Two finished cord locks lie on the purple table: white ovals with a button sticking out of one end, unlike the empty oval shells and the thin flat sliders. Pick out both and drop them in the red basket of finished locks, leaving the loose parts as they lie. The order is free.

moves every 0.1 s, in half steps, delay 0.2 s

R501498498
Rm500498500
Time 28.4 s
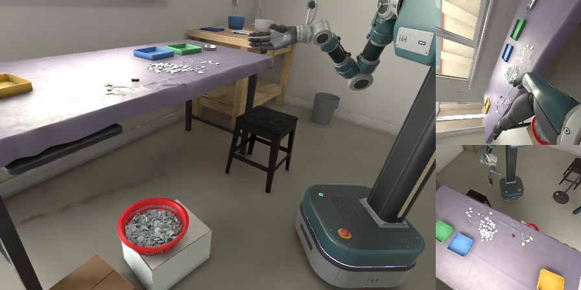C530 R545529507412492454455542579096t515488623i521606624m504606625r487607622l472604602e664569531

Ri498500500m500481499r500489501l500498501
Ri496500500m500456485r500458494l502476507
Ri495500500m502445462r502437467l506446496
Rm502459456r503449447l507439468
Ri498500500m502482469r502477457l505461455
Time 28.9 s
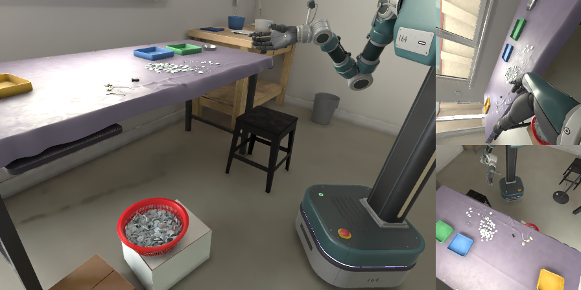C530 R546529507412492454455542579086t515488623i518605624m504572617r487577620l473589608e664569531

Rl501488464
Rm500499494r500500496l500500486
Rm500500495r500500498l500502495
R500502500502500499500r500500498l500501497
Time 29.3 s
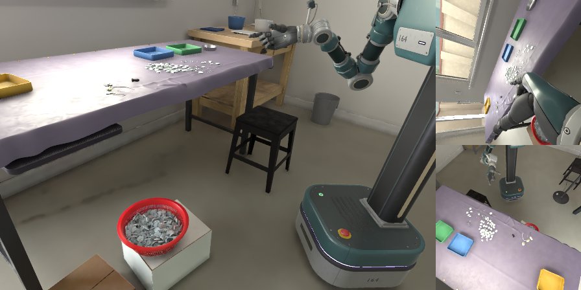C530 R546529507412492454455542579072t515488623i516605624m506543579r490540571l478538564e664569531

R493508506505500497500r500500498
R483520515512498492500r500500498l501500498e492496510
R472532528519498487500r500500498l501500499e487494512
R461544541526496483500e480492518
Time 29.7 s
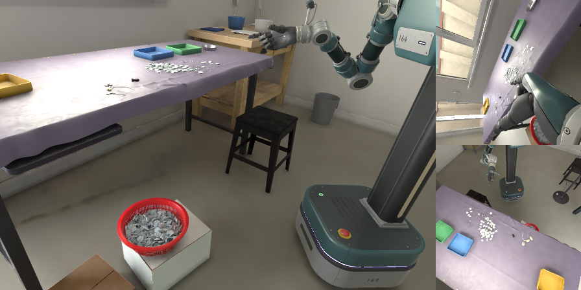C530 R545530508411494454456541580072t515488623i516605624m506544574r490540569l478539560e664569532

R455552556531494477500e474486526
R451558573536494474500r500501499e469484531
R451558588540492471500e466478534
R453556602539490469500e464476537
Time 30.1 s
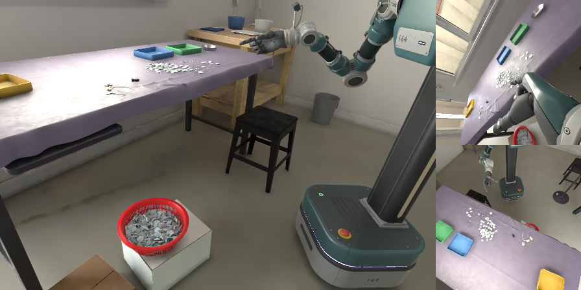C530 R536541517414515452458531585072t515488623i515605624m506544574r490540567l479539559e660567535

R458548613537488469500e462472537
R466538621536488472500e462470537
R474526625534486474500e464468537
R481516623531484477500e464466535
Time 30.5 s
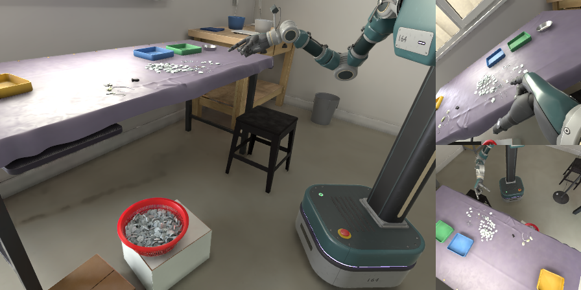C530 R527553539423545454456517588072t515488623i515605624m506544574r490540566l479539559e652562543

R491504619526484481500e467466532
R497494611521486484500e471466531
R502488599518486489500e474468528
R505484586515488494500e479470522
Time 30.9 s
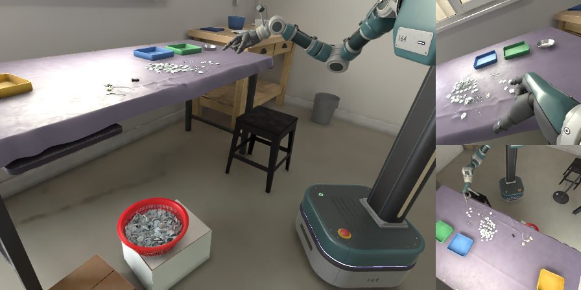C530 R524557564437564457448507585072t515488623i515605624m506544574r490540566l479539559e645556550

R507484571512490497500e484474517
R508484554510492497500e487480514
R508488537506494498500
R505492519504496501500
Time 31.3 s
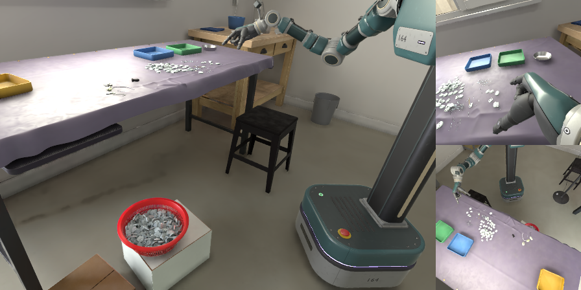C530 R524554581443571458442502581072t515488623i515605624m506544574r490540566l479539559e641549554

R502494506
hold
hold
hold
hold
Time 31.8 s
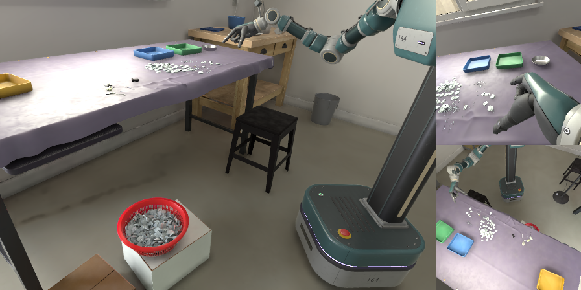C530 R525553585445572458439500580072t515488623i515605624m506544574r490540566l479539559e640547556

hold
R503496497
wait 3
R501500496t500503501i500497501
R498504492501498498500t500509502i500492502
R492510488505498495500t500511501i500489501
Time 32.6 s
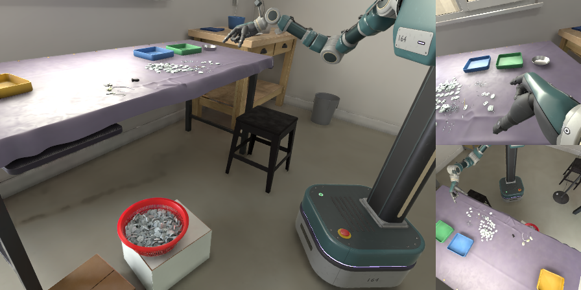C530 R525553585445572458440500580072t515488623i515605624m506544574r490540566l479539559e640547556

R488512485506496492500t500511501i500488500
R485516481506496492500t500509498i500489494
R484518479506494492500t500509492i500488486
R484518478508494492500t500511486i501488484
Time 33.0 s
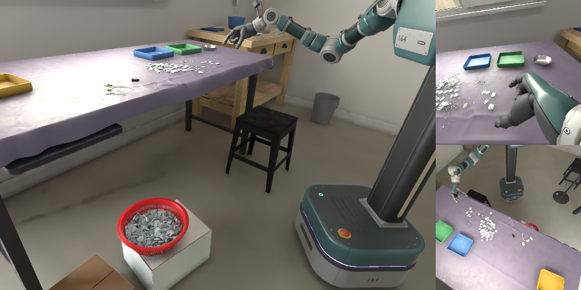C530 R524555583447575459438500579054t515499625i516593625m506544574r490540566l479539559e639547556

R484518478508494492500t501510484i501490488
R482518480508494492500t501510489i501491495
R482520480508494492500t500505495i500497499
R482518480508496492500t500503498i500497500
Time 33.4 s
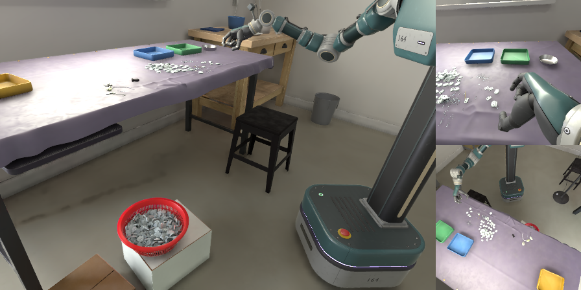C530 R520559579454580461435500576032t516513612i516577609m506544574r490540566l479539559e636546556

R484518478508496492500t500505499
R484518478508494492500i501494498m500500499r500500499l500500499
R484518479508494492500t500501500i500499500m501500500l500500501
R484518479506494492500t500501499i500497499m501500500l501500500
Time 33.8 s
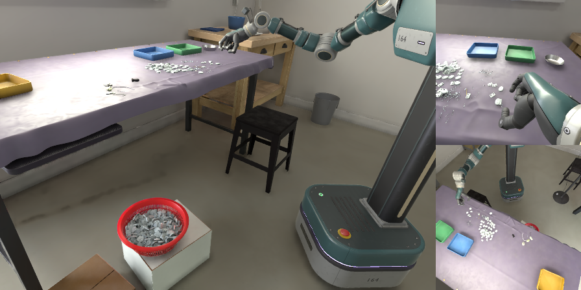C530 R517563575460584464433500574024t516519607i517572608m506544574r490540566l479539559e631545555

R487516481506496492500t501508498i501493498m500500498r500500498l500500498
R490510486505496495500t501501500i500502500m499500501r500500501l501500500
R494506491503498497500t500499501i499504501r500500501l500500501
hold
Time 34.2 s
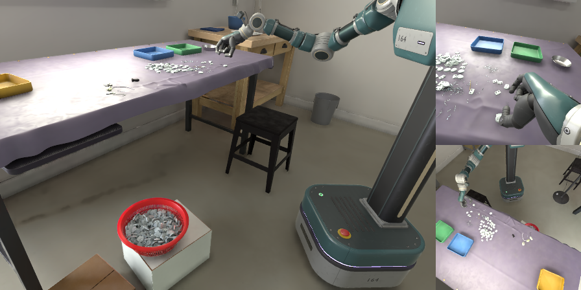C530 R513567572466588467430500571017t516523606i517567606m507544573r490540565l479539559e627545554

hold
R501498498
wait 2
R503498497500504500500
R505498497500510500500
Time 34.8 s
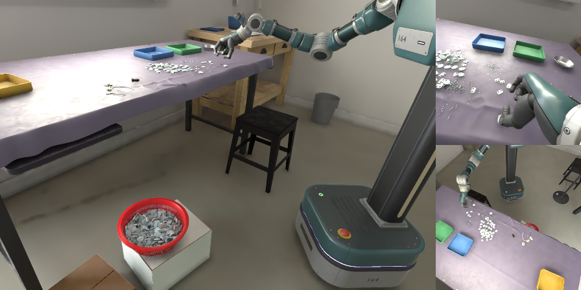C530 R512569571468589468429500571020t517523606i517571607m506543575r490540566l479539560e626545554

R508498492500518500500
R509498489500526500500
R513500486502532499500
R513500486502536499500
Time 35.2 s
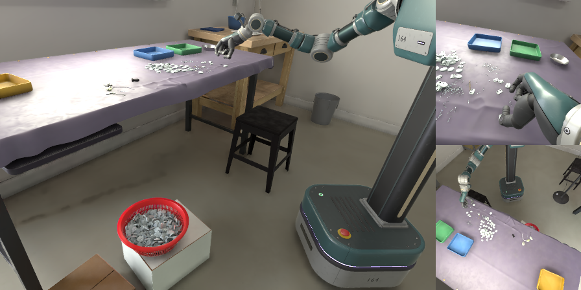C530 R513569570465589470436500577020t517523606i517571607m506543575r490540566l479539560e626546553

R513500486500536500500
R513500486500538500500
R513498486502538499500
R512498484502538499500
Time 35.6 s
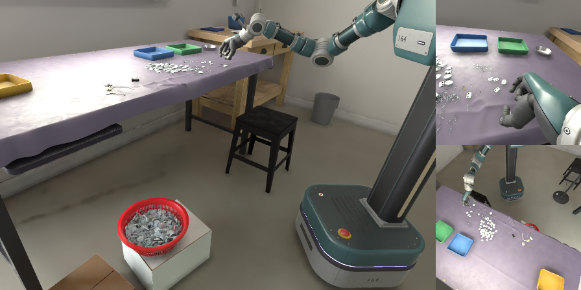C530 R515569568459589480457500590020t517523606i517571607m506543575r490540566l479539560e626550550

R510498485500536500500
R511498487500536500500
R511498487499536498500
R512498484499538498500e473506476
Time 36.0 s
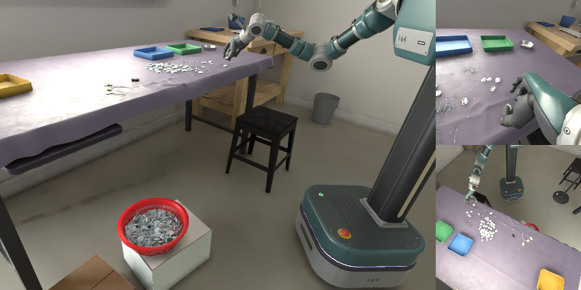C530 R517569566455589492482500598020t517523606i517571607m506543575r490540566l479539560e623554544

R511500487502538499500
R510500485502536499500
R511500487499534498500
R509498487500530500500
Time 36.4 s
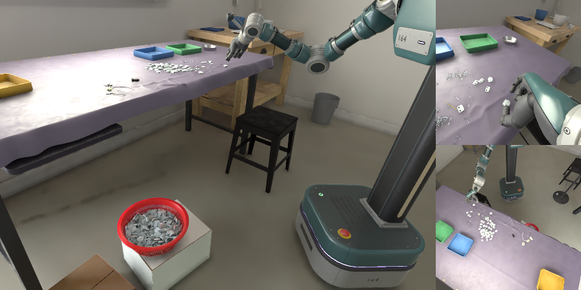C530 R519569564455589504508500600020t517523606i517571607m506543575r490540566l479539560e618556539

R508500492500522500500
R505498495502514499500
R503498497499508498500
hold
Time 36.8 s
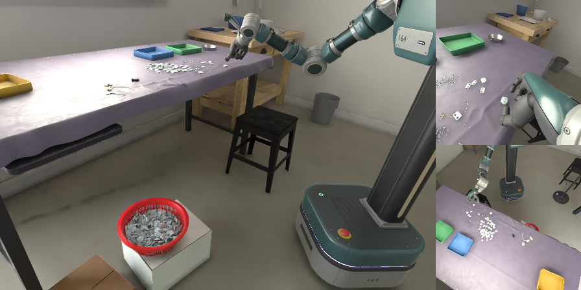C530 R521569563456589512527500596020t517523606i517571607m506543575r490540566l479539560e613558534

R501498498
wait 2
R502500499
R501504502
R499506502502502501500
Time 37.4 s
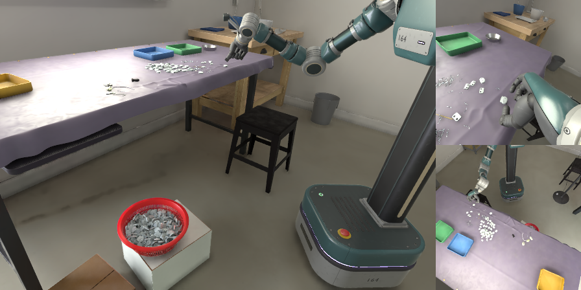C530 R521569562457589513529500596020t517523606i517571607m506543575r490540566l479539560e612557533

R497506503
R496506501
R497504503
R499506502500502500500
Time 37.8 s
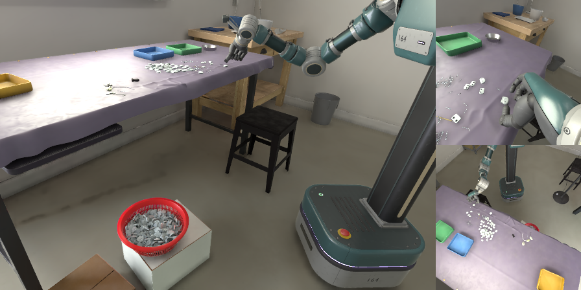C530 R520570563457589514530499595020t517523606i517571607m506543575r490540566l479539560e612558533

R499506504
R499508502
R500508500
R501510498
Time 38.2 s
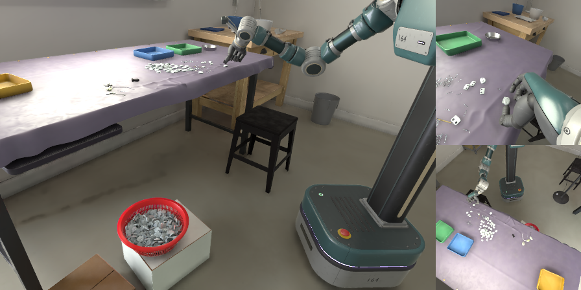C530 R519572564457589514531499595020t517523606i517571607m506543575r490540566l479539560e611558533

R502510499
R502510499
R502510499
R501510498
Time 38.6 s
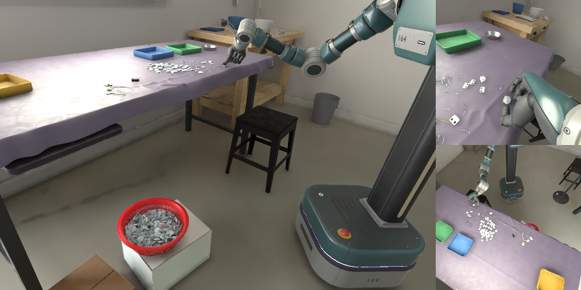C530 R519574564457589514531499595020t517523606i517571607m506543575r490540566l479539560e612558532

R501510498
R501510498
R501510498
R502510499
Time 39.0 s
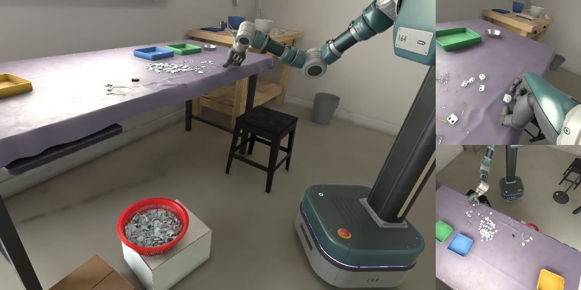C530 R519577564457589514531499595020t517523606i517571607m506543575r490540566l479539560e612559532

R502498499
hold
hold
hold
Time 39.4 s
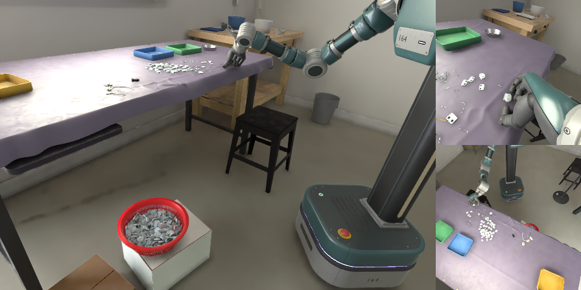C530 R519577564457589514530500595020t517523606i517571607m506543575r490540566l479539560e613559531

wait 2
R502498501
R503500503t500503500i500498500
R503500503t501505500i501495500
hold
Ri500495500
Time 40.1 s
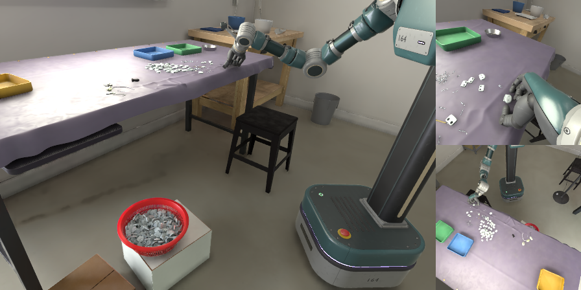C530 R519577565457589514531499595019t517523606i517571607m506543575r490540566l479539560e613559532

Rt500502500i500495500
Ri500495500
Rt500502500i501495500
Rt500503500i501495500
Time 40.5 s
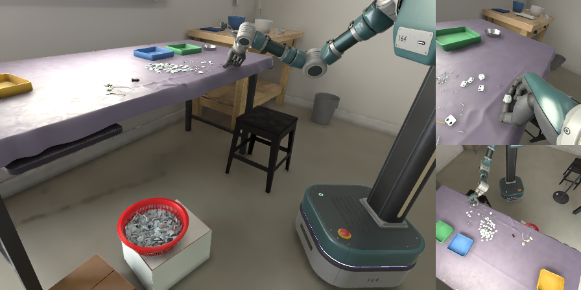C530 R519577565457589514531500595011t518528606i518564608m506543575r490540566l479539560e613559532

Rt500504500i501495500
Rt500501499i500499499m500500499r500500499l500500499
Rt500503498i500497497m500500497r500500497l500500498
Rl501500497
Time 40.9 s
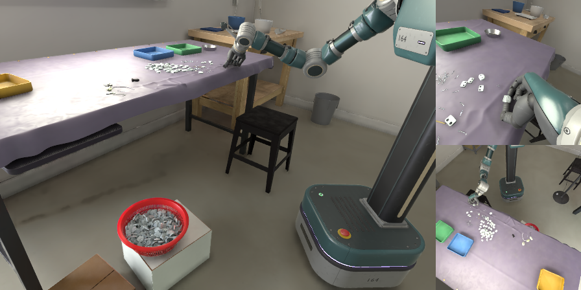C530 R519577565457589514531499595008t518529607i518561609m506543575r490540566l479539560e613559532

R502498499t500503499i501496499m501500497r500500497
R502492499t499501499m501500497r500500497l501500497
R502486499m500500497
R499476498i500496498r500501498l500501499
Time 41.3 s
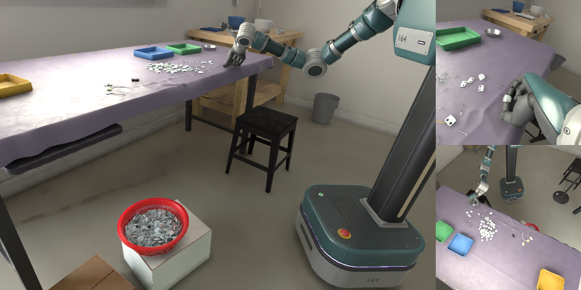C530 R519577565457589514531499595008t518530606i518562608m506543571r490540563l479539557e613559532

R499468498t500502499l500501499
R499460498
R502462499
R502474499
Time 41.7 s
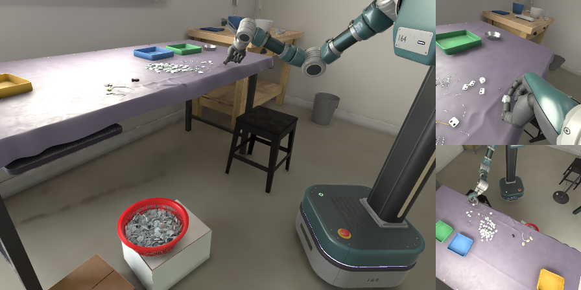C530 R519573565457589514530499595007t518530607i518561608m506543569r490541561l479540555e612558532

hold
hold
hold
R503496487501498504500
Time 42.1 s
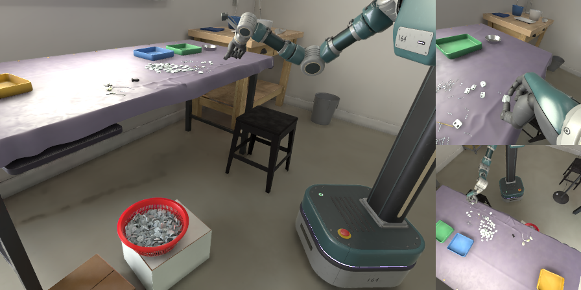C530 R519569565457589514531499595007t518530607i518561608m506543568r490541561l479540555e610557533

R505492472500492506500
R508488444499486511500
R510486423500480515500e531522494
R511484402501474518500e537526490
R511480394499470519500e536526488
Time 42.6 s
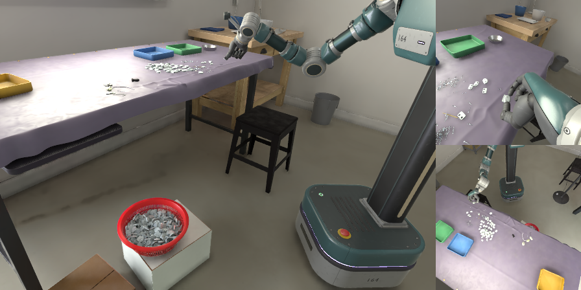C530 R519567560453587512526501597007t518530607i518561608m506543568r490541561l479540555e613559532

R508478386497468519500e530526481
R504476385496468518500e522522482
R502478384496468516500e513518478
R500478386495468512500e504516478
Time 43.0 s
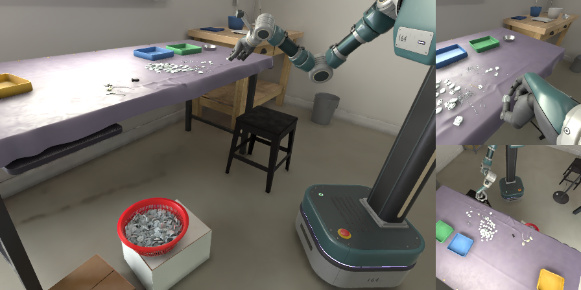C530 R521563539441580501506503600007t518530607i518561608m506543568r490541561l479540555e620564529

R498478387494468510500e498512476
R496476387494468510500e493510475
R496476385494468510500e490508472
R496478385494468510500e488508470
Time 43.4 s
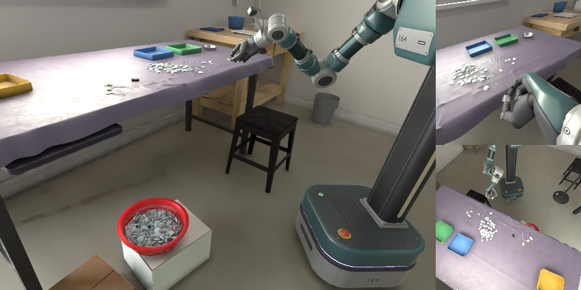C530 R521559515435575485484506599007t518530607i518561608m506543568r490541561l479540555e621567525

R492478386494468508500e481506468
R486478388494468508500e477504467
R473484393493470506500e467498463
R460490397495472503500e458494460
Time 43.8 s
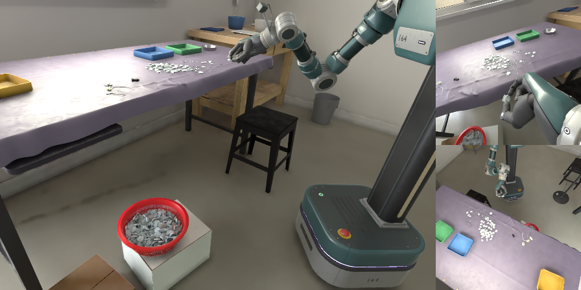C530 R519555491436570468462508592007t518530607i518561608m506543568r490541561l479540555e618569518

R444494401496476501500e449486456
R435496404498476501500e442480454
R429496407498478501500i501495498m500501499r500501499e441474452
R429498407498478499500t500503498m500501498r500501498l500500499e440468454
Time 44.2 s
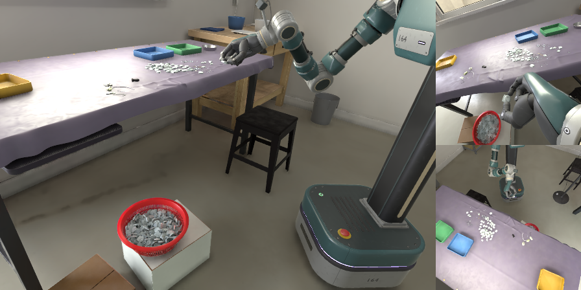C530 R512552470442567454445510583007t518530607i518561608m506543568r490541561l479540555e609568510

R429498405498478499500i501494497m500500497l500501498e433452475
R427500406498476499500t500504498m500500497r500501498e425438489
R425498408498478501500m500500497r499501498l500501498e425428489
R425498408498478499500m500501498r499501498e431428473
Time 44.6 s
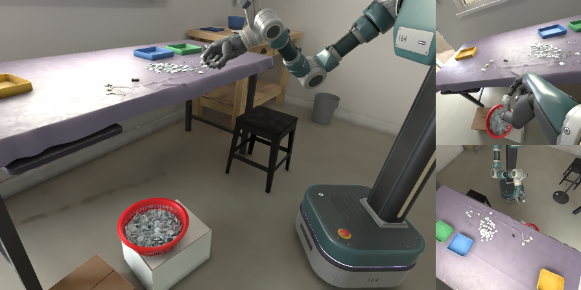C530 R497552450451567444432511573007t518530607i518561608m506544567r490542559l479540554e597561501

R425498408498478499500m500501498e441434450
R428500412498478499500e451440433
R436498418498480499500e459440426
R443498428498484501500e464440429
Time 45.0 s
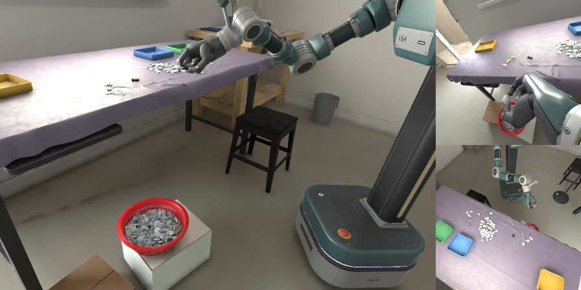C530 R482552431461567436422513561008t518530607i518561608m506545563r490543557l478541552e583547495

R459498447498488501500
R474500466500492500500
R488500485
Rt499502498i501495498m500500501
